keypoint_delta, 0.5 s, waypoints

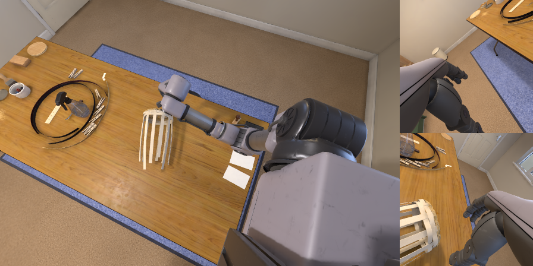R -145 662 423, 0 100 -1, -56 1 83, 71, tips 15 4 125, 24 90 126, 5 90 125, -15 91 122, -37 90 108. L -566 649 -274, 0 100 0, 92 0 -40, 96, tips 15 12 123, 26 -105 124, 5 -106 125, -16 -106 122, -40 -102 103. Base. Head -67 69. Camera 907, 0 93 36, 100 0 0

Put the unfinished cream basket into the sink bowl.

R403519482447501492553499514t500499499i500500500m500499500r500500500l500499501 L500500500500500500500500500 B500500500
